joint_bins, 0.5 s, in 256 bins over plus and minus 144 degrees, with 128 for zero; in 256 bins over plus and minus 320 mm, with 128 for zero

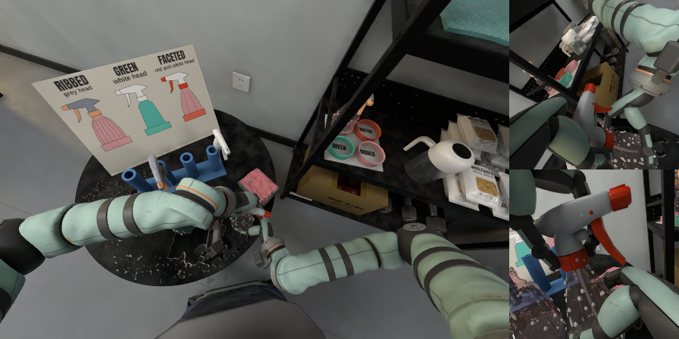R joints 49 47 -85 118 107 84 -34, 443 -57 67, 44 75 -50, 86 -51 0, 63, tips 13 4 105, 18 77 105, 3 82 105. L joints 74 35 -64 119 64 -77 42, 442 -60 148, -1 0 -100, -30 95 1, 26, tips 13 -18 104, 17 -57 105, 3 -57 105. Torso joints 11. Base. Head -12 34. Camera 333 -18 636, 41 -17 -90, -17 -98 10

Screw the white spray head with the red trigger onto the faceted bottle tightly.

137 137 123 127 131 102 144 151 128 128 128 128 128 128 128 128 128 140 123 125 107 174 120 63 37 128 128 128 128 128 128 128 128 128 128 128 128 128 128 128
